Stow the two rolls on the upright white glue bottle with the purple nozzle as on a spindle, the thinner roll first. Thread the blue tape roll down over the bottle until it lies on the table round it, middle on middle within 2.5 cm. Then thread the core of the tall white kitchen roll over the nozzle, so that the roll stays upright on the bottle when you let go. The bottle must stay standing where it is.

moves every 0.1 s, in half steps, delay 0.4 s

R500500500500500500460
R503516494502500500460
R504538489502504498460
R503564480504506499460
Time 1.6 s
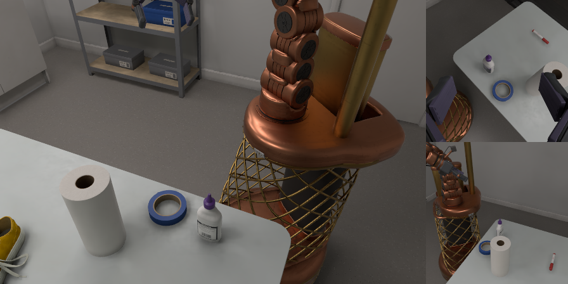C541 R480569429525563427409489460096e512531508

R502584476506508499460
R505600470506508499463
R505602470506510499500
R505602470506510499500
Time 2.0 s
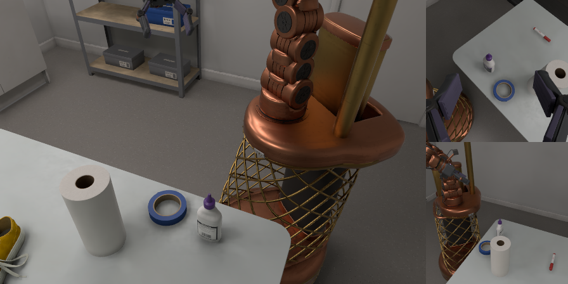C541 R480575427524564427408490461081e512532508

R507602471506510501500e484536485
R505604470506512501500e481538482
R505602470506512501500e476536474
R505604470508510499500e471536467
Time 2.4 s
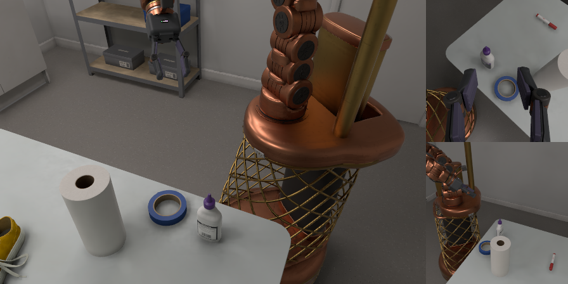C541 R482597420521567429406494466045e510538505

R505602470508510499500
R505602468508512501500
R505604470508512501500
R505604470506510499500
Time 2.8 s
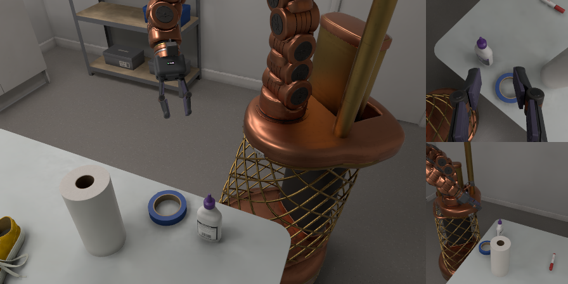C541 R483619413517570431404496472040e505547501

R505604470506510499500
R507604469508510499500
R505604470508510501500
R502602474506510501500
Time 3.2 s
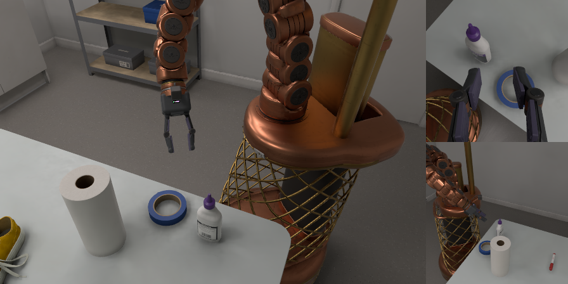C541 R485642407513574433402498479040e497556492

R503600480506508501500
R502584488
R501562496
R500536500
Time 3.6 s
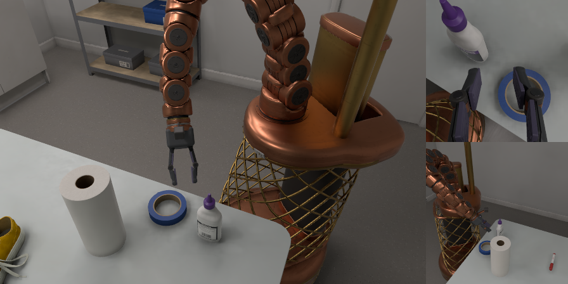C541 R486664400510576436401500485040e487569481

hold
hold
R497502504500502500500
R489510518
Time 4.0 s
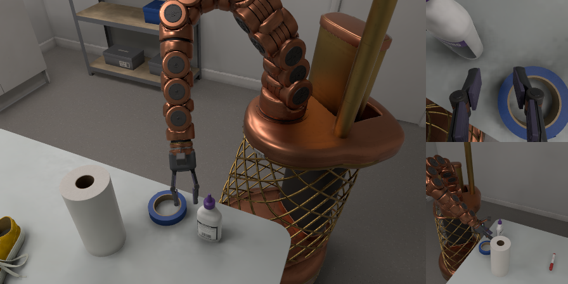C541 R486681398508578437401500488040e480584475

R482520533
R482532533
R488542524
R494542511
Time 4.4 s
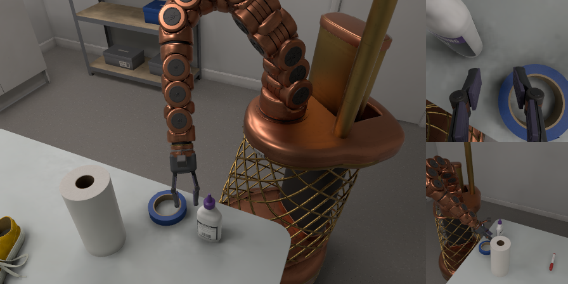C541 R486682399507578437401500488040e479586475

R499536504
R500520500
hold
hold
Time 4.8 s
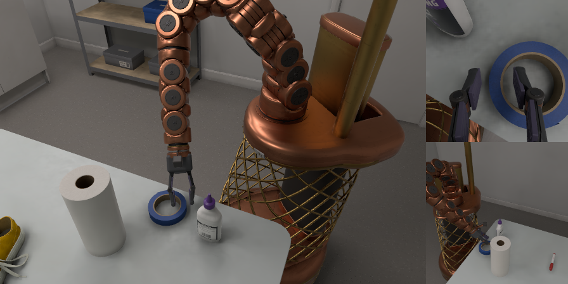C541 R483690405507577437401500489040e477593482

R498500502502500500460
hold
R500500500
hold
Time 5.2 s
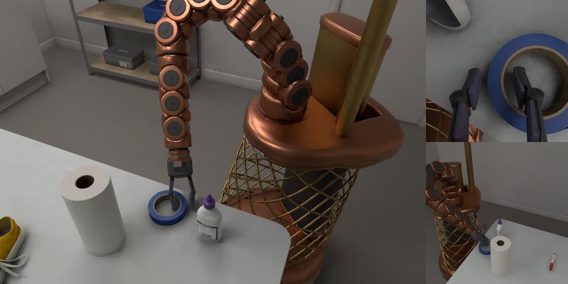C541 R483693405508578437401500488040e476598482

hold
hold
hold
hold
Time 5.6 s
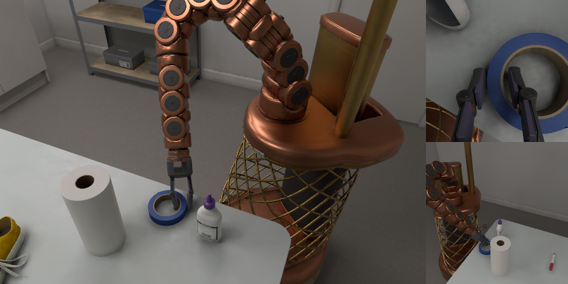C541 R483693405508578438401500488024e476597481

hold
hold
hold
hold
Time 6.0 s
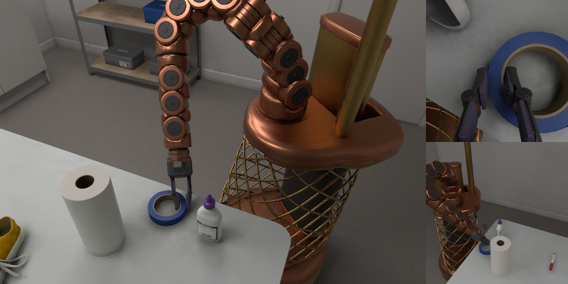C541 R483693405508578438401500488020e476597481

R498476498
R499450494500498500500
R497426483498490500500
R493416470498484500500
R492406462498480502500e517426470
R500406455498476500500e518432469
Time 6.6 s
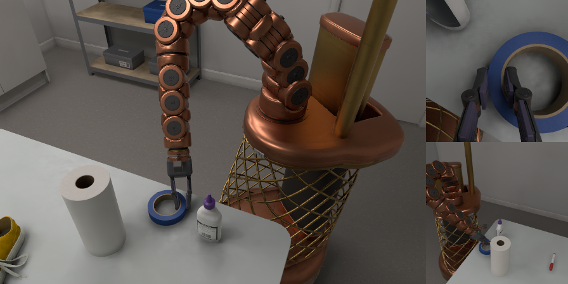C541 R483692405508578438401500488020e476595481

R510408453498472500500e517440462
R523414451500470500500e519446459
R537420452500468500500e520452457
R548426459498466498500e519458461
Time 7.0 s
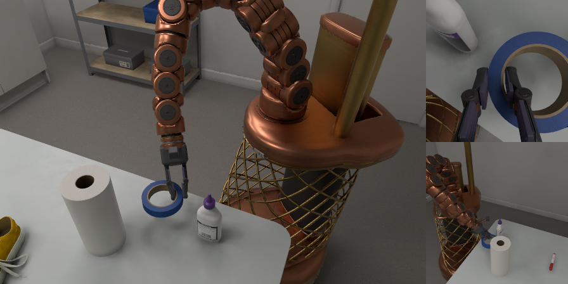C541 R481674399513578439402500478020e480578476

R562444484498464498500
R571462510498464498500
R577480536498466498500
R575494549500470498500
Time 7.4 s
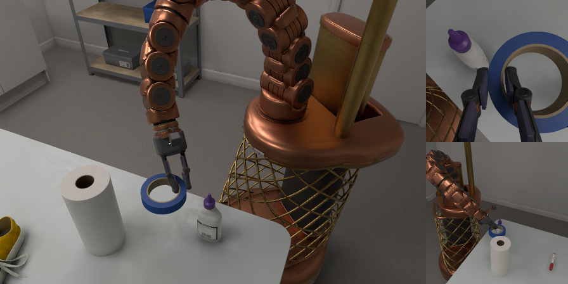C541 R486654389526579444409499458020e485565467

R559502547500476498500
R541504533500482498500
R521504518
R507502505
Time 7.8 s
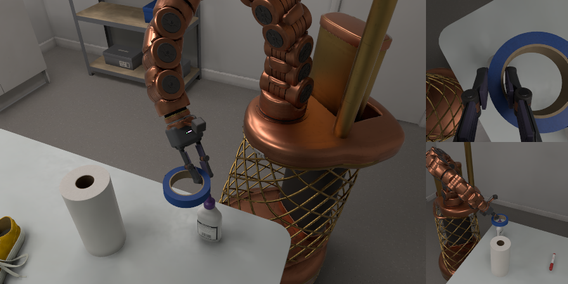C541 R500645390539578451423500437020e489559466

hold
hold
R502518486
R505538472
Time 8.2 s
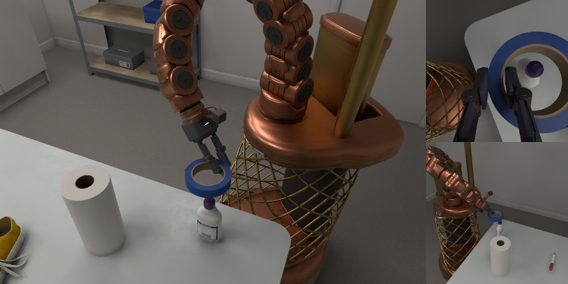C541 R510646397546578457431500427020e491558470

R503554470
R503558480
R502560488
R501562496e478550488
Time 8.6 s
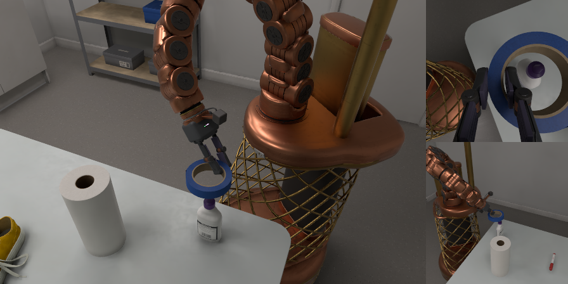C541 R510647396546578457431500427020e491559468

R500564502
R500562502
R500562502
R502562502
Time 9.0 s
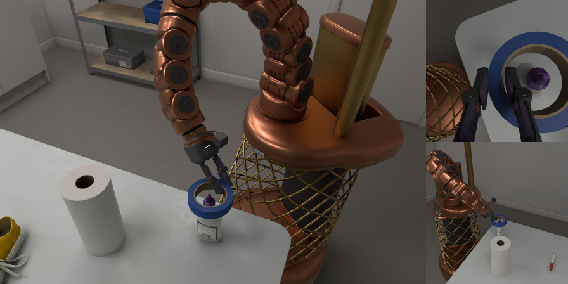C541 R511660391546577457431500427020e486568461

R502560500
R500560500
R500556500
R500548502
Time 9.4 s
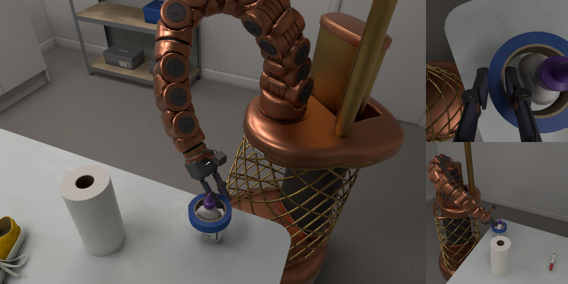C541 R510674391546577457431501427020e481580458

R500538502
R498524500
R498512500
R500504500500500502510
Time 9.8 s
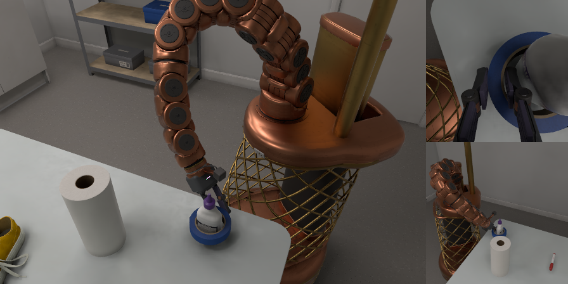C541 R511687391546577457431500427020e478591456

R500500500500500502505
R500498500500500500500
hold
hold
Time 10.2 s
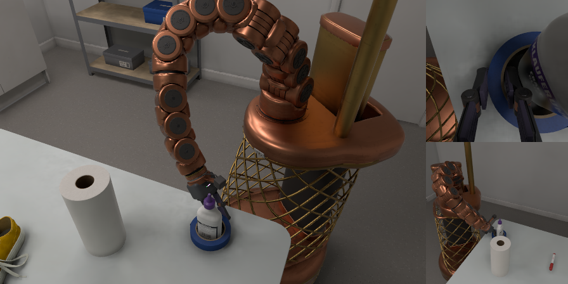C541 R511693392546578457431500427020e477596454

hold
R495482505
R490462509
R488448512
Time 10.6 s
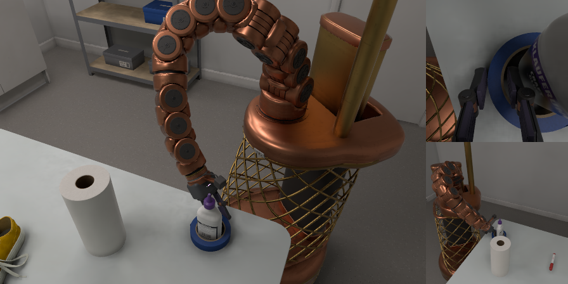C541 R511693392546578457431500427025e477596454

R489442514
R493430519e516448535
R495420519e522440540
R495414517
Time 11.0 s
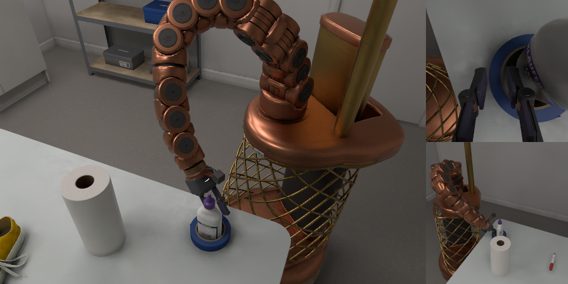C541 R509688393545578457431500427025e477592456

R497412516
R496404510500500498500
R493404503500502498500
R472416495500512498500
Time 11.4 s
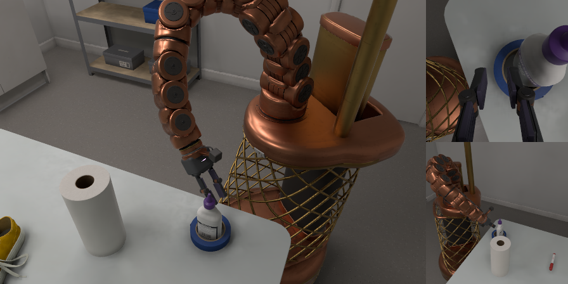C541 R507672397545578457431499428025e480580463

R449432489502524498531
R434454485502532498500
R430474484502534498500
R428482484502534500500
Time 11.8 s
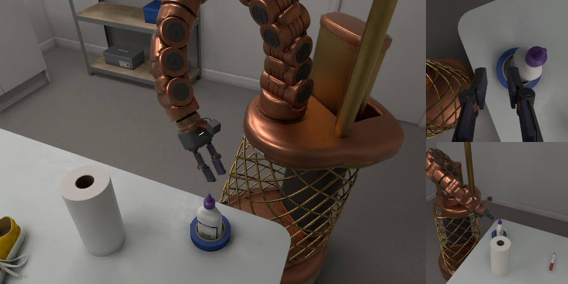C541 R505652398544578456429500429025e488564469

R427482486502536502500e500488502
R427482486502536502500e498488498
R429482486502536500500e500486490
R429484486504534501500e501484484
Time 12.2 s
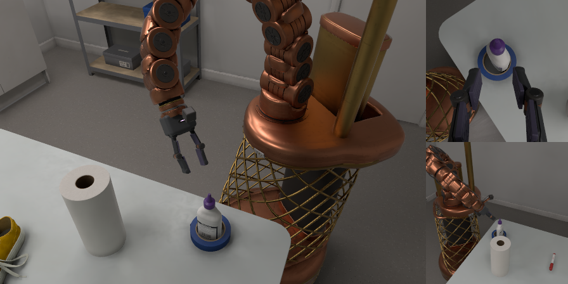C541 R491642395533579449415501447043e490556471

R427482487504536501500
R427482486502536502500
R429482486502536502500
R427482486502536502500
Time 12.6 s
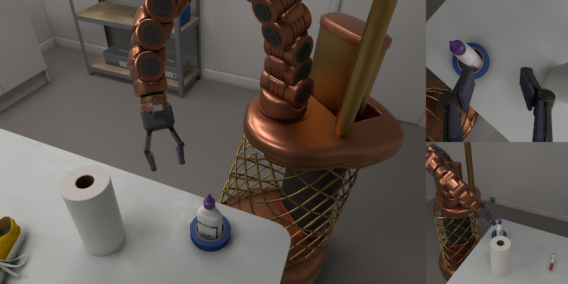C541 R475638392518580443404502471056e489553470

R429480486504536503500
R431480488504534503500
R437484489502530502500
R451490492502524500500
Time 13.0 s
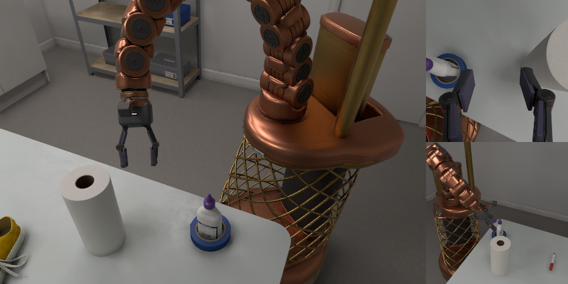C541 R460634389503582442400502497056e489549465

R466492494502518500500
R482496497500510502500
R494498499
hold
